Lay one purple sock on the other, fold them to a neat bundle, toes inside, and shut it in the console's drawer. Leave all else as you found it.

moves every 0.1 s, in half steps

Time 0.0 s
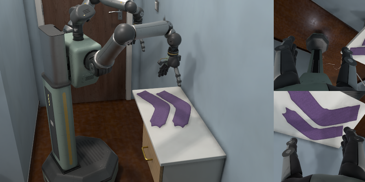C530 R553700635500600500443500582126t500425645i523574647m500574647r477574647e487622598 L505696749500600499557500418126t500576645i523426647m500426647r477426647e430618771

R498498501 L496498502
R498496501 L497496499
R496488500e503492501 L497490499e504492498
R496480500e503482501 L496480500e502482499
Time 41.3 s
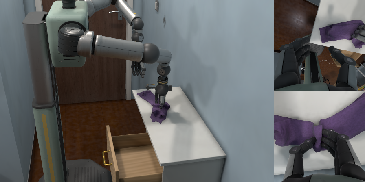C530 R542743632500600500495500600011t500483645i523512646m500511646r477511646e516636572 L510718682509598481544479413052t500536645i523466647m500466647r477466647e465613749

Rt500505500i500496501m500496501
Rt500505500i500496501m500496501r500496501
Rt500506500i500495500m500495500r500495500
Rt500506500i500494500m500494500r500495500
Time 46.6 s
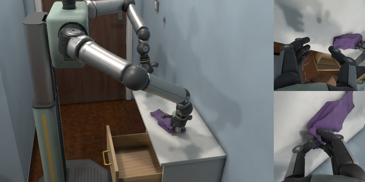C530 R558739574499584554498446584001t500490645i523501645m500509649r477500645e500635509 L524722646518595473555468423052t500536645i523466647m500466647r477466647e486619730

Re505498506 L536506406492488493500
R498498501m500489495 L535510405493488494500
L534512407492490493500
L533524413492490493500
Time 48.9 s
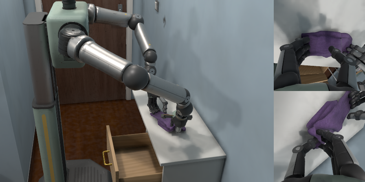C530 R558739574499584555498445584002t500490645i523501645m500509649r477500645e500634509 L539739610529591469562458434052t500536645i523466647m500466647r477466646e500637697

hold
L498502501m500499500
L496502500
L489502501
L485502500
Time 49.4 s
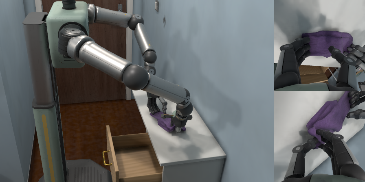C530 R558739574499584555498445584002t500490645i523501645m500509649r477500645e500634509 L538739610529591469562458434051t500536645i523466647m500467647r477467646e500637697

L483500501m500498500
L481500502r500498501
L481502502i500498500
L483502501
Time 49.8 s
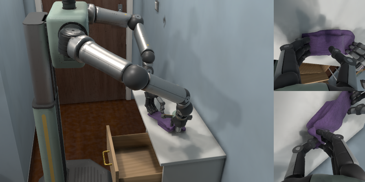C530 R558739574499584555498445584002t500490645i523501645m500509649r477500645e500634509 L535739610529591469562458434051t500536645i523466646m500467646r477467647e500638698

L483502501m500497500
L483502501r500497500
hold
Lr500496500
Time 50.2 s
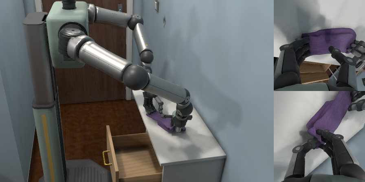C530 R558739574499584555498445584002t500490645i523501645m500509649r477500645e500634509 L533739610529591469562458434052t500536645i523466646m500466646r477467646e499638698

hold
Lm500497501r500496501
R498498501t500508496i500500499m500491496r500501500 L497496503
R499496498t500495499i500513502m500505498r500514502 L495482504i500498500r500496501
R499496494t500478501i500523502m500521499r500530502 L493462510500502500500
R501496493t500472500i500528501m500527498r500534501 L490440522i500500501m500499500r500499500
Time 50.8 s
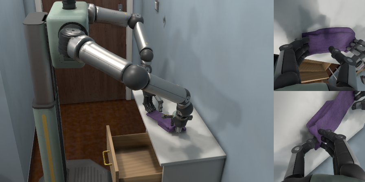C530 R559739573499584555498445584010t500486644i523510647m500514647r477511647e500634509 L532735611529591469562458433054t500536645i523465646m500464647r477463647e499636700

R499496494t500474500m500524499 L484436542501504502500i500501500m500502499r500502499
R499496494t500484499i500518499 L477452570504508505500
R499496494t500493500i500511500m500506500 L473472585505510506500m500502500
R501496493t500497500m500502500 L472482592507510506500r500501500
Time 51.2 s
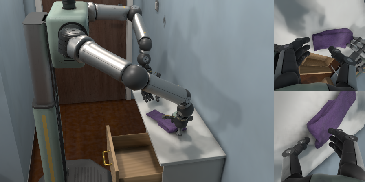C530 R559739572499584555498445584057t500463645i523534646m500537647r477536647e500634509 L528725624525592470559461430053t500536645i523466647m500465646r477465646e496627712

R501498493r500501500 L470486593507510506500e467472568
R499498494 L471488590507510506500e466470564
R499496494 L471486590507512506500
R501496493 L469486591507512506500
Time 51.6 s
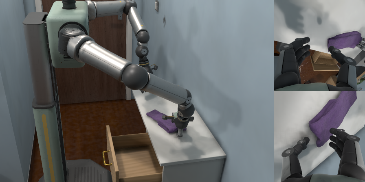C530 R560738570499584554498446584058t500462645i523537647m500537647r477537647e500633508 L522722643519594473555467423052t500536645i523466646m500466647r477466647e488621727

R501496493 L469486591507510506500
R499496494 L470488593507510506500
R499488494498498501500 L472488592507510506500
R500468491491494500500 L472488592509510505500
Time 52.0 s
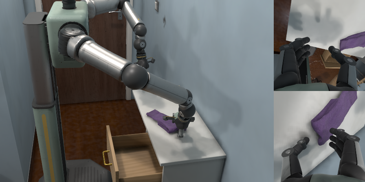C530 R560737568498584554497446584058t500462645i523537647m500537647r477537647e500633508 L516720664513596477550473418052t500536645i523466646m500466647r477466647e476617741

R500456496486488498500 L471488586508510503500e450480540
R497456508479482498500 L473488576506510504500
R491462524475478498500 L480490562504508505500
R486472533474476496500 L486494542503504503500
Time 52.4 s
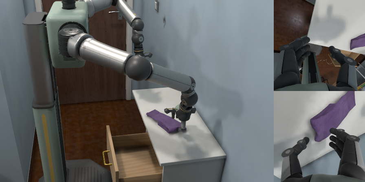C530 R560729570494591541486458590058t500461645i523537647m500537647r477537647e504624512 L511718680509598480544478413052t500536645i523466646m500466647r477466647e465614749

R483484534476476496500 L491498524503502501500
R478494539478474495500e531470554
R473502543479472492500e529476555
R470508545479474492500
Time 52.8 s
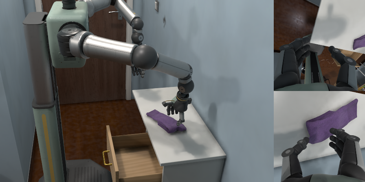C530 R556727578492597524467475591058t500461645i523537647m500537647r477537647e509618522 L510717683509598481544479413052t500536645i523466646m500466647r477466647e463614750

R467514548481474491500
R467516548481472491500
R468516550482472490500
R469522547483472488500
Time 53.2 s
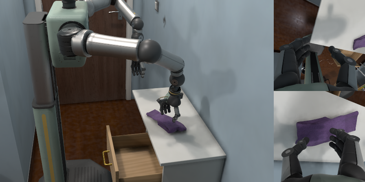C530 R549731588495600508448490585058t500461645i523537647m500537647r477537647e514617533 L510718683509598481544479413052t500536645i523466646m500466647r477466647e463614750

R470534540484476490500
R480546524490486493500
R491548513497494497500
R495536502
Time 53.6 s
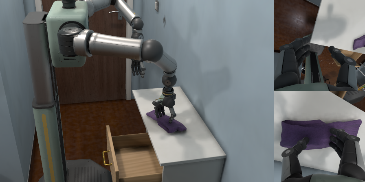C530 R545739594499600500438500578058t500461645i523537647m500537647r477537647e517622543 L510718683509598481544479413052t500536645i523466646m500466647r477466647e463614750

R497520497e503512512
hold
R497504499
hold
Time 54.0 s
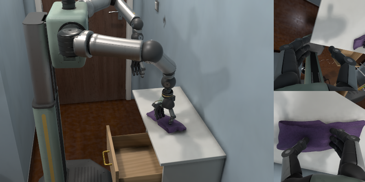C530 R545742594500600500438500578058t500462644i523537647m500537647r477537647e517622544 L509717683509598481544479413052t500536645i523466646m500466647r477466647e463614750

hold
Rt500499501 L499498498
Rr500501500
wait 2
L501498497
hold
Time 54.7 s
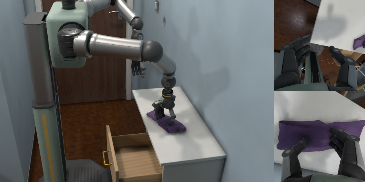C530 R545742594500600500438501578058t500462645i523537647m500537647r477537647e517622544 L510717683509598481544479413052t500536645i523466646m500466647r477466647e463614750

hold
Ri500501499m500499500
hold
Rt500501500i500499499m500498500r500499500
R496504500t500505500i500495500m500495500r500495500
R495504502
R493504503m500495500r500495500
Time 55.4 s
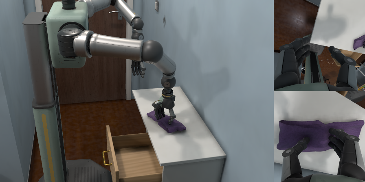C530 R545742595500600499438501578053t500463645i523533646m500534647r477533647e517622545 L510717683509598481544479413052t500536645i523466646m500466647r477466647e464614750

R491504504t500505500i500496501m500495500r500495500
R489504505t500505500i500496501m500495500r500495500
R489504505t500505500i500496500m500495500r500495500
R491504504t500505500i500495500m500495500r500495500
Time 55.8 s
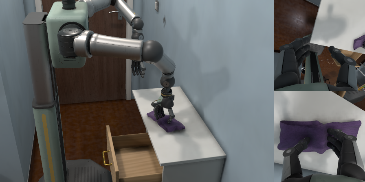C530 R544742596500600499438501578046t500465645i523529647m500529647r477528647e517622545 L510717683509598481544479413052t500536645i523466646m500466647r477466647e464614750

R492504506t500505500i500495500m500495500r500495500
R492504506t500505500i500495500m500495500r500495500
R491504504t500505500i500495500m500495500r500495500
R491504504t500505500i500495500m500495500r500495500
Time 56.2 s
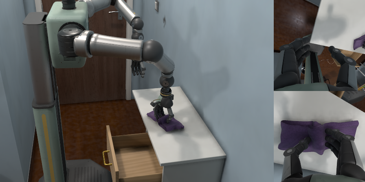C530 R543742597500600499438501578039t500467645i523523647m500523647r477523647e517623546 L510717683509598481544479413052t500536645i523466646m500466647r477466647e464614750

R491504504t500505500i500495500m500495500r500495500
R491504504t500505500i500495500m500495500r500495500
R491504504t500505500i500495500m500495500r500495500
R491504504t500506500i500495500m500495500r500495500
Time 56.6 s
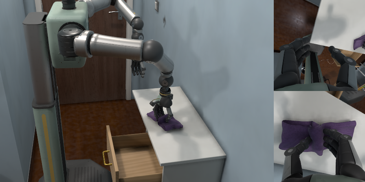C530 R543742598500600499438501578032t500469645i523518647m500518647r477518647e517623546 L510717683509598481544479413052t500536645i523466646m500466647r477466647e463614750

R491504504i500495500m500495500r500495500
R491504504t500502500i500495500m500495500r500495500
R491504504t500500499i500495500m500495500r500495500
R491504504i500495500m500495500r500495500
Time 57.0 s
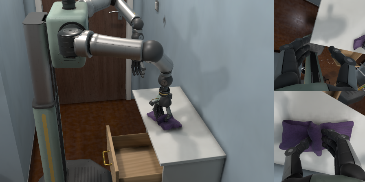C530 R542742599500600500438501578026t500469645i523513647m500513647r477513647e517623547 L510717683509598481544479413052t500536645i523466646m500466647r477466647e463614750

R491504504t500501500i500495500m500495500r500494500
R493504503t500501500i500494500m500494500r500494500
Rt500500501i500494500m500494500r500494500
Ri500494500m500494500r500494500
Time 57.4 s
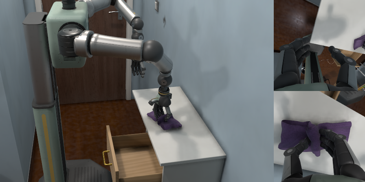C530 R541742600500600500438501578023t500467645i523507647m500508647r477507647e517623547 L510717683509598481544479413052t500536645i523466646m500466647r477466647e463614750

Rt500501500i500494500m500494500r500494500
Ri500494499m500494499r500494499
Rt500504499i500498499m500498499r500498499
Rt500509498i500497498m500497498r500496498
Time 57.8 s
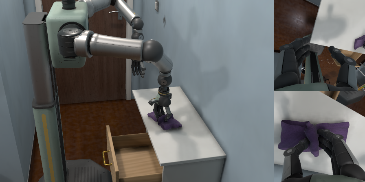C530 R541742600500600500438501578019t500467645i523503647m500504647r477502647e517623547 L510717683509598481544479413052t500536645i523466646m500466647r477466647e463614750

Rt500513497i500496497m500495497r500495497
Rt500513497i500495497
Ri500496498
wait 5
R495500498
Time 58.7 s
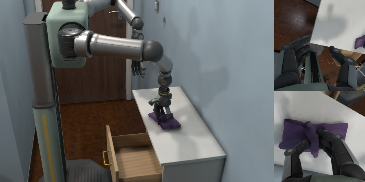C530 R541742600500600500438500578014t500471644i523501645m500503646r477500645e517623547 L510717683509598481544479413052t500536645i523466646m500466647r477466647e463614750

R495498498
R497498499m500495498
R497498499
R497496499500500500500i500497499
Rt500509498
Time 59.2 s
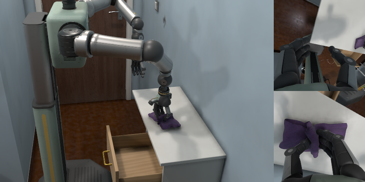C530 R541742600500600500438500578013t500472644i523501645m500503646r477500645e517623547 L510717683509598481544479413052t500536645i523466646m500466647r477466647e463614750

hold
R497498499r500496499
hold
hold
R499498498m500494498r500496498
Rt500509498i500496499
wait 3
R498500496
hold
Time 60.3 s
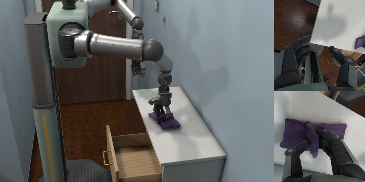C530 R541741600500600500438500578013t500472644i523500646m500503647r477499646e517623547 L510717683509598481544479413052t500536645i523466646m500466647r477466647e463614750

hold
hold
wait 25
R499488498503502501500
R497472499503506503500
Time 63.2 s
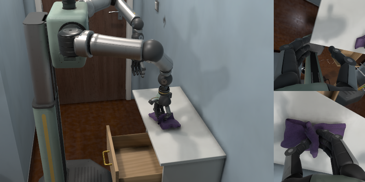C530 R541740600499600501439499579013t500472644i523500646m500503647r477499646e517622546 L510717683509598481544479413052t500536645i523466646m500466647r477466647e463614750

R498450501506510504500
R498434501507514506500
R498420501510518507500
R497420499510520507500e490460463
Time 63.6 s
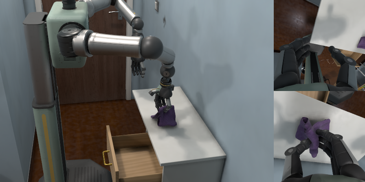C530 R541725600496600507448492585013t500472644i523500646m500503647r477499646e516616539 L510717683509598481544479413052t500536645i523466646m500466647r477466647e463614750

R501432488510520507500e488468464
R508452474511518506500e484480457
R515494456511512506500t500509498
R520532443514506507500
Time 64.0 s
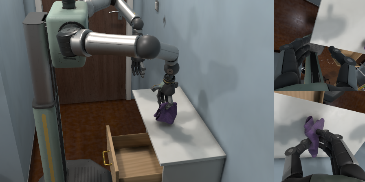C530 R543719594493598516458483589013t500473644i523500646m500503647r477499646e512611529 L510717683509598481544479413052t500536645i523466646m500466647r477466647e464614750

R522548437520506511500
R524546436527508512500t500509498m500493497
R524544436532510512500r500496498
R521540440532510512500
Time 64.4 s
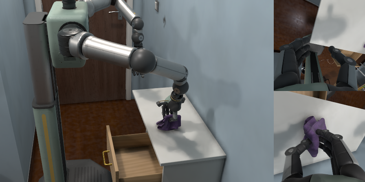C530 R548730581486592536466461586013t500473644i523500646m500503647r477499646e507621517 L510717683509598481544479413052t500536645i523466646m500466647r477466647e463614750

R519538445529508511500t500509498i500496498
R517532455526508508500
R512522468518506505500
R506512480510504502500
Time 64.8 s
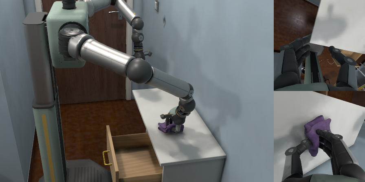C530 R552736572483584551472446580012t500473644i523500646m500503647r477499646e504629513 L510717683509598481544479413052t500536645i523466646m500466647r477466647e464614750

R502504490504502500500
hold
R498498501500500500500
hold
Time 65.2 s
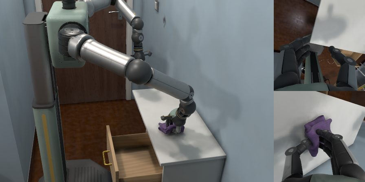C530 R552736572483584552473445579012t500473644i523500646m500503647r477499646e504630513 L510717683509598481544479413052t500536645i523466646m500466647r477466647e464614750

hold
R497498499
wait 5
R499498498t500507499i500499499m500495498r500498499
R502498495t500491504i500520506m500517505r500520506
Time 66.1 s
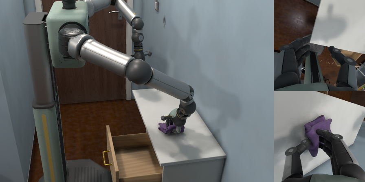C530 R552736571483584552473445579013t500473644i523500646m500504647r477500646e504630513 L510717683509598481544479413052t500536645i523466646m500466647r477466647e464614750

R501498493t500465505i500551506m500545506r500545508
R500496491t500452500i500564501m500562500r500560503
R500496491i500555497m500549498r500557497
R500498491t500472495i500535494m500536493r500539493
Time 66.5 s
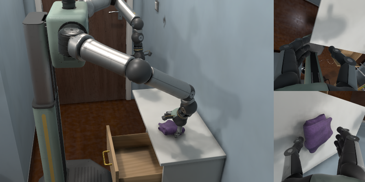C530 R553735570483584552473445579103t500440650i523563650m500561651r477561651e504629513 L510717683509598481544479413052t500536645i523466646m500466647r477466647e464614750

R499506489t500477493
R500508487t500478491
R500510485t500478490
R500510485t500478489i500501499m500501499r500501499
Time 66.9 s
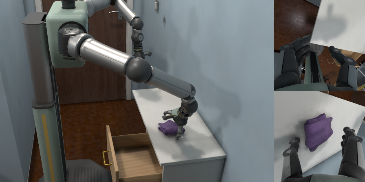C530 R554734569483584552472446579124t500432648i523573647m500574647r477574647e504629513 L510717683509598481544479413052t500536645i523466646m500466647r477466647e464614750

R499510483t500479489
R499510483t500482491
R500510485
R500506485501502502500t500488495
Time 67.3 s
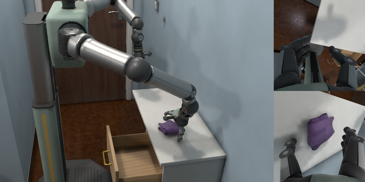C530 R555734567483584551473446580126t500423643i523574647m500574646r477574647e504629513 L510717683509598481544479413052t500536645i523466646m500466647r477466647e464614750

R499490483498508501500t500490496
R499472483496516500500t500494497
R497460493490526498500t500504502e480472465
R493462503485532496500t500508505
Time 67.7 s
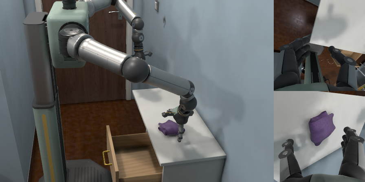C530 R555729564491588547485452586126t500417641i523574647m500574646r477574647e500625507 L510717682509598481544479412052t500536645i523466646m500466647r477466647e464614750

R492472510483532497500t500508505
R492480512482534499500
R494488511485534500500t500504502
R494492511485534500500
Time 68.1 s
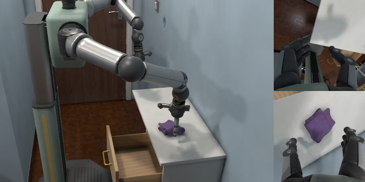C530 R554725566502592538504462592126t500423645i523574647m500574646r477574647e497622502 L510717683509598481544479413052t500536645i523466646m500466647r477466647e464614750

R492496510486536502500
R492496512486536502500
R492498512486536504500
R492500512488534503500
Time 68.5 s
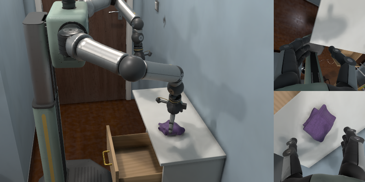C530 R553725569509596525533473590126t500424645i523574647m500574646r477574647e498622504 L510717683509598481544479413052t500536645i523466646m500466647r477466647e464614750

R494502511488534503500e522500523
R493504510487536506500e525496530
R494502511488536508500
R494502511490536507500
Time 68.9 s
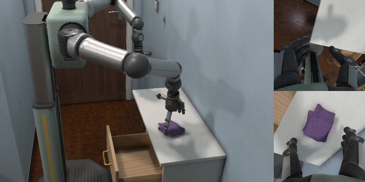C530 R552726571510598514557483580126t500424645i523574647m500574646r477574647e501622509 L510717683509598481544479413052t500536645i523466646m500466647r477466647e463614750

R494504511490536507500 L497500499
R496506511491536509500
R495506509491536509500
R493506510491536509500
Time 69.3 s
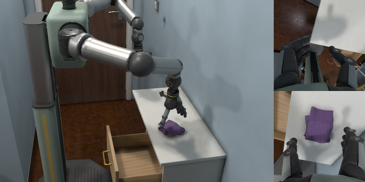C530 R551727573507600506575491565126t500424645i523574647m500574646r477574647e506624515 L510717683509598481544479413052t500536645i523466646m500466647r477466647e464614750

R496504511493534508500
R495504509495532509500
R496504506497524508500
R497502503498514505500
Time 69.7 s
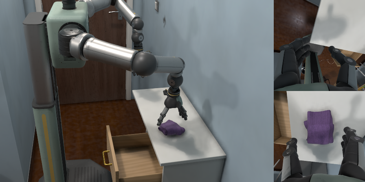C530 R551729575501600501589499545126t500424645i523574647m500574646r477574647e509625521 L510717683509598481544479413052t500536645i523466646m500466647r477466647e464614750

R498500501498506501500
R497500499498502501500
hold
R497498499500500500500
R497500499
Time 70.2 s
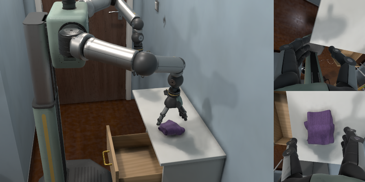C530 R551729575500600500590500543126t500424645i523574647m500574646r477574647e509626522 L510717683509598481544479413052t500536645i523466646m500466647r477466647e464614750

R500510500
R500524500e502508510
R498538501e505516515
R499550503e503526516
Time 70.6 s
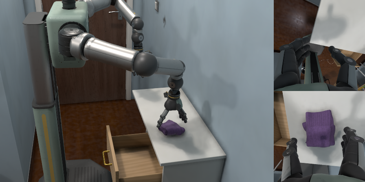C530 R551734575500600500590500544126t500424645i523574647m500574646r477574647e510628524 L510717683509598481544479413052t500536645i523466646m500466647r477466647e464614750

R498552501e503530516
R498542501e502526514
R498528501e504518514
R498516501
